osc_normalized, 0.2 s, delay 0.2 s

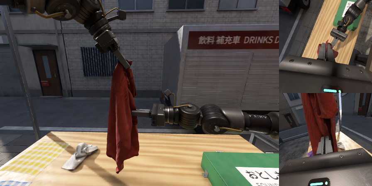R 546 18 1194, 21 98 -4, 98 -21 0, 3. L 557 51 1389, 29 -54 -79, -96 -13 -26, 5. Base. Head 0 14. Camera 144 0 1380, 97 0 -24, 0 -100 0

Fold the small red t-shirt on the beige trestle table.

[-0.005, -0.128, 0.052, -0.090, 0.022, 0.000, 0.91, 0.000, 0.000, 0.000, 0.000, 0.000, 0.000, 1.00, 0.000, 0.000, 0.000, 0.000, 0.000]
